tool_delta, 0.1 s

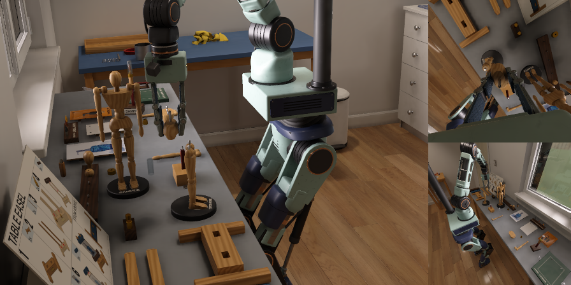R -130 486 1330, 0 100 0, -100 0 1, 36. Base. Camera 723, -2 37 93, 100 5 0

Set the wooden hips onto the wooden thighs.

R498468508501499499490 B500500500
